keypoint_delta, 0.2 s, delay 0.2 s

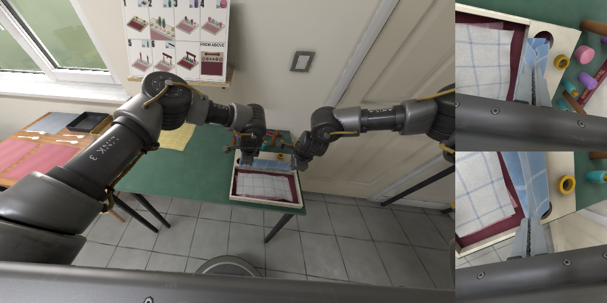R 285 549 410, 5 95 32, 15 -32 94, 2. L 86 549 438, 5 95 32, 14 -32 94, 2. Base. Head 3 49. Camera 1446, 0 75 66, 100 0 0

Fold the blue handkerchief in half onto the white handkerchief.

R495517467502496512500497503 L495517466499498505500496514 B500500500
